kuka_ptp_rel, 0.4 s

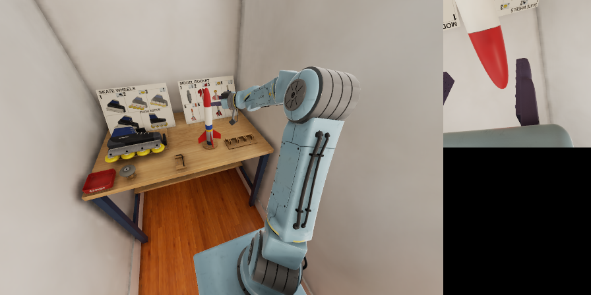R joints 38 23 27 100 66 57 -130, 644 -17 306, 67 67 -30, -71 71 0, 72. Torso joints 383. Camera 19 158 617, 70 -24 -67, -32 -95 0

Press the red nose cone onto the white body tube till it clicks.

PTP_REL {A1 1.62, A2 -2.60, A3 -0.08, A4 1.93, A5 -0.61, A6 2.14, A7 -0.20}
GRIP(72.0)
